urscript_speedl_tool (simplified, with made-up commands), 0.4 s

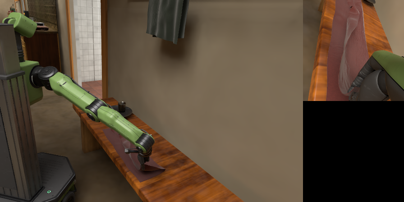R 6 729 890, 10 99 -9, -6 10 99, 0, tips 11 44 122, 17 51 124, 6 45 63, -10 43 56. Camera 796, 3 37 93, 100 -7 0

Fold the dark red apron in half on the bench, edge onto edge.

speedl(in_tool([0.026, -0.003, 0.073, -0.04, -0.39, -0.54]), a=5)
rq_move(255)
set_thumb([0.000, 0.000, 0.000])
set_index([0.000, 0.000, 0.000])
set_middle([0.000, 0.000, 0.000])
set_ring([0.000, 0.000, 0.000])
